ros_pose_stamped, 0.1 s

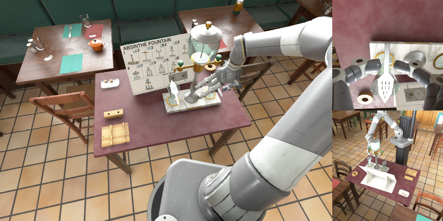R 581 -13 905, -2 6 -100, -38 92 6, 21, tips 0 -23 158, 30 123 158, 0 21 161, -30 124 157. Base. Camera 7 169 1585, 50 10 -86, 19 -98 0
pose: {position: {x: 0.5812, y: -0.0126, z: 0.9054}, orientation: {x: 0.194, y: -0.981, z: -0.030, w: 0.004}}
gripper: {position: 0.0208}
thumb: {thumb_x: 0.0000, thumb_y: -0.0233, thumb_z: 0.1577}
index: {index_x: 0.0303, index_y: 0.1234, index_z: 0.1582}
middle: {middle_x: 0.0000, middle_y: 0.0208, middle_z: 0.1606}
ring: {ring_x: -0.0303, ring_y: 0.1244, ring_z: 0.1572}
base: {forward: 0.0000, left: 0.0000, turn_left: 0.000}

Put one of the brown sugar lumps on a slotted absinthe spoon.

pose: {position: {x: 0.5815, y: -0.0136, z: 0.9183}, orientation: {x: 0.194, y: -0.981, z: -0.030, w: 0.004}}
gripper: {position: 0.0207}
thumb: {thumb_x: 0.0000, thumb_y: -0.0232, thumb_z: 0.1578}
index: {index_x: 0.0303, index_y: 0.1245, index_z: 0.1572}
middle: {middle_x: 0.0000, middle_y: 0.0207, middle_z: 0.1606}
ring: {ring_x: -0.0303, ring_y: 0.1246, ring_z: 0.1574}
